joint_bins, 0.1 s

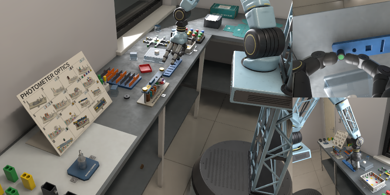R joints 63 40 27 119 -28 29 -86, 490 -357 32, 2 6 -100, 36 93 7, 13, tips 0 -19 158, 30 125 157, 0 17 160, -30 125 157. Torso joints 491. Base. Camera 255 1297 888, 22 -79 -58, -97 -25 -1

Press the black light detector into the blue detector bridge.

128 128 128 128 128 128 128 0 128 129 127 128 127 129 128 126 126 128 127 130 128 128 128 128
